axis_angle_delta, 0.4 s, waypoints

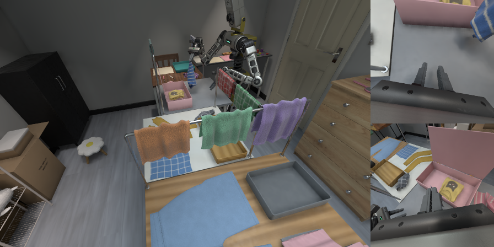R 476 8 1122, 54 57 -62, 72 -69 0, 2. L 321 168 890, 58 -13 -81, -22 -98 0, 26. Base. Camera 802 1453 1583, -12 -76 -64, -98 21 -6

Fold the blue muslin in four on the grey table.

right position: -0.7 0.1 -0.4; rotation: 0.40 -0.41 -0.82 0.4; gripper: 0.3
left position: 0.0 -0.1 0.0; rotation: 0.27 0.21 0.94 0.5
base: 0.0 0.0 0.0
